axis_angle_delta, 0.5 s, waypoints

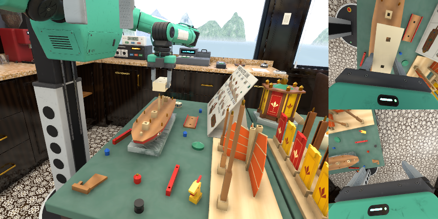R 443 -495 1220, 0 0 -100, 0 -100 0, 110. L 383 23 1005, 1 0 -100, 100 3 1, 54. Base. Camera 586 -742 1200, -22 91 -36, 97 25 4

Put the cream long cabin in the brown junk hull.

right position: 0.0 0.0 0.0
left position: 0.0 0.0 -0.7; gripper: 4.4
base: 0.0 0.0 0.0
